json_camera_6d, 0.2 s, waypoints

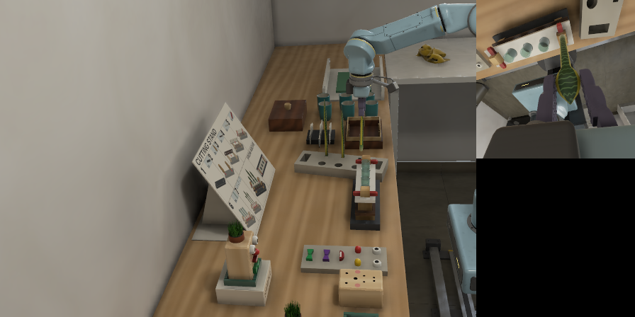R 365 -140 1656, 10 88 47, 30 -48 83, 27. Camera 959, -11 -88 -46
{"arm": {"position": [0.365, -0.140, 1.656], "rotation": [-0.949, -0.058, 0.309, 0.298, -0.477, 0.827], "gripper": 0.027}}

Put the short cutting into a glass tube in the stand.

{"arm": {"position": [0.357, -0.126, 1.602], "rotation": [-0.959, -0.039, 0.282, 0.266, -0.471, 0.841], "gripper": 0.027}}
